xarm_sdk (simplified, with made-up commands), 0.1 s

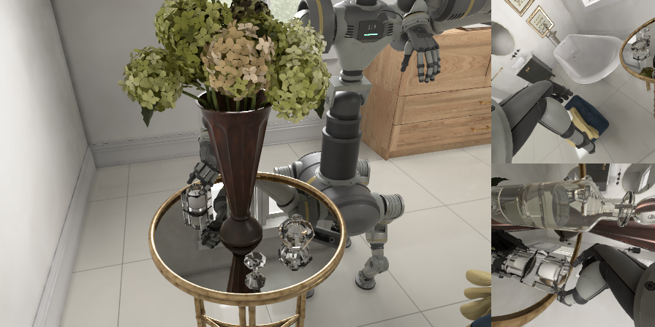R 549 -617 918, 31 -67 -67, 91 42 0, 34, tips 12 7 104, 12 72 105, 5 37 62, -9 33 55, -18 33 49. L 482 -19 1162, 0 0 -100, -100 0 0, 81, tips 13 10 103, 18 -89 104, 3 -90 105, -11 -90 102, -24 -88 86. Camera 1381 -594 1437, -87 12 -48, 15 99 -2
right.set_servo_cartesian([548.9, -616.7, 917.5, 180.0, 47.7, 115.1])
right.set_gripper_position(361)
right.move_thumb(12.5, 7.4, 104.3)
right.move_index(12.3, 71.5, 105.4)
right.move_middle(4.8, 36.8, 61.8)
right.move_ring(-8.6, 33.5, 54.6)
right.move_little(-18.0, 32.8, 48.9)
left.set_servo_cartesian([482.3, -18.9, 1162.2, 180.0, 0.0, -89.9])
left.set_gripper_position(850)
left.move_thumb(12.6, 10.3, 103.3)
left.move_index(17.7, -89.0, 104.3)
left.move_middle(3.3, -89.5, 105.3)
left.move_ring(-10.5, -90.1, 102.1)
left.move_little(-23.6, -87.9, 85.7)

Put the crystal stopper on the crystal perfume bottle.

right.set_servo_cartesian([546.9, -616.9, 922.5, 179.9, 47.7, 115.0])
right.move_thumb(12.3, 6.7, 104.6)
right.move_index(12.2, 71.4, 105.4)
right.move_middle(4.7, 37.1, 62.3)
right.move_ring(-8.7, 33.5, 54.9)
right.move_little(-18.0, 32.8, 49.9)
left.set_servo_cartesian([485.1, -17.5, 1160.2, 180.0, 0.0, -89.9])
